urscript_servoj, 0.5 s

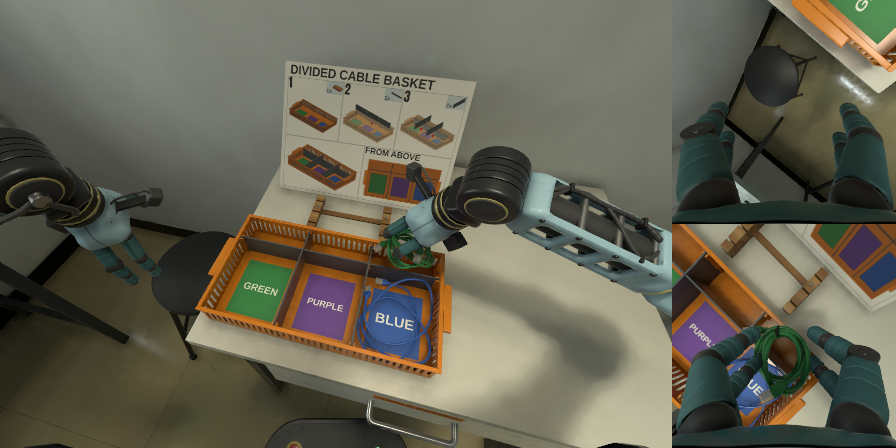R joints 53 53 -57 129 60 -84 125, 446 -132 886, 35 21 -91, 52 -85 0, 48, tips 19 -32 131, 19 32 131, -19 32 131, -19 -32 131. L joints 84 87 -84 131 -106 82 -114, 420 340 912, 30 9 -95, -88 -35 -31, 112, tips 19 66 131, 19 -66 131, -19 -67 131, -19 66 131. Torso joints 630. Base. Head 0 52. Camera 128 0 1323, 62 0 -79, 0 -100 0
servoj([0.9252, 0.9284, -0.9982, 2.2435, 1.0477, -1.4736, 2.1741]) # right
rq_move(146) # right
set_thumb([0.019, -0.032, 0.131]) # right
set_index([0.019, 0.032, 0.131]) # right
set_middle([-0.019, 0.032, 0.131]) # right
set_ring([-0.019, -0.032, 0.131]) # right
servoj([1.4745, 1.5236, -1.4598, 2.2839, -1.8469, 1.4280, -1.9893]) # left
rq_move(0) # left
set_thumb([0.019, 0.066, 0.131]) # left
set_index([0.019, -0.066, 0.131]) # left
set_middle([-0.019, -0.067, 0.131]) # left
set_ring([-0.019, 0.066, 0.131]) # left
set_torso([0.630])
set_base([0.000, 0.000, 0.0000])
set_head([-0.0009, 0.9023])

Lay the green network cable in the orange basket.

servoj([1.0302, 0.5175, -1.1533, 2.0818, 1.0004, -1.5220, 2.0522]) # right
set_middle([-0.019, 0.029, 0.131]) # right
set_ring([-0.019, -0.029, 0.130]) # right
servoj([1.4720, 1.5254, -1.4620, 2.2847, -1.8493, 1.4233, -1.9893]) # left
set_middle([-0.019, -0.066, 0.131]) # left
set_torso([0.631])
set_base([0.000, 0.000, 0.0003])
set_head([-0.0022, 0.9027])
